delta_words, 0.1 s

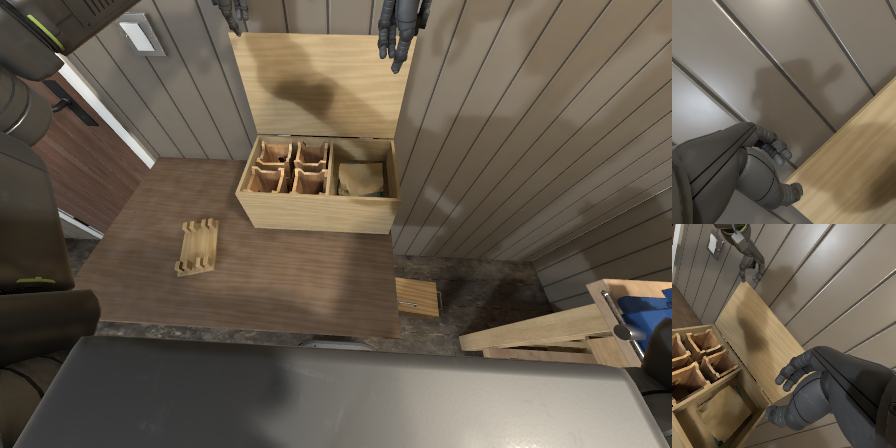R 84 148 391, -2 100 8, -21 -8 97, 26, tips 13 20 105, 20 58 106, 5 58 105, -8 34 55, -18 33 50. L -206 172 620, 4 94 34, -11 35 -93, 30, tips 13 -18 104, 20 -61 105, 5 -61 105, -8 -34 56, -18 -33 50. Base. Head 3 57. Camera 611, 0 84 54, 100 0 0

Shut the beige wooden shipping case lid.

R right 0t500500500r500501499l501500500 L right 1 down 3 away 3 open 1t500500500i500500500m500500500r500500500l500500499 B500500500
